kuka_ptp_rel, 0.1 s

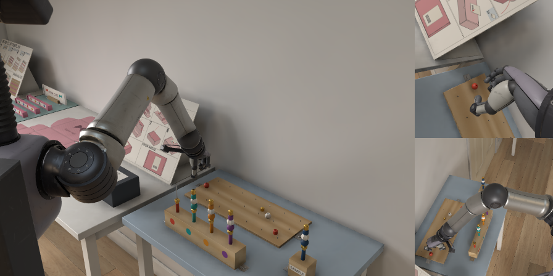R joints 123 11 -11 90 -46 5 46, 586 -284 71, -1 0 -100, 97 -22 -1, 22, tips 14 15 90, 13 63 91, 5 36 62, -8 34 55. Torso joints 786. Base. Camera -625 -527 764, 90 16 -41, 17 -99 -1

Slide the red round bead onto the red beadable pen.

PTP_REL {A1 -2.25, A2 1.73, A3 2.08, A4 -3.27, A5 -0.86, A6 -1.45, A7 -0.97}
